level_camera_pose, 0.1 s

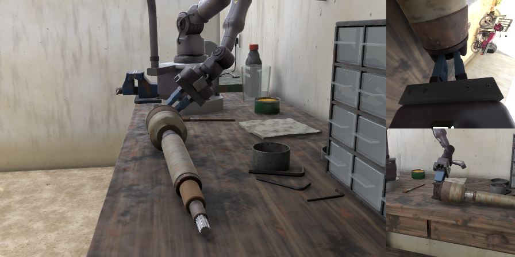R -56 194 1012, -73 68 -5, -66 -73 -16, 17. Camera 1169, -1 25 97, 100 2 0
R486549503427568495434427484017

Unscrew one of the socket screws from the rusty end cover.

R485548503461592503409462483017
